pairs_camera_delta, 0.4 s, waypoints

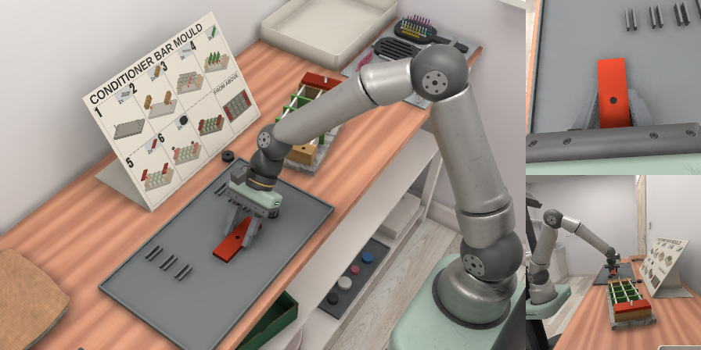R -54 131 1306, -36 90 24, -80 -43 41, 39. Camera 1062, 0 -69 -72

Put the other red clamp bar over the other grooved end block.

position x=+0 y=-12 z=-13 rotation rx=+0.0 ry=+0.3 rz=+0.4 grip=-10
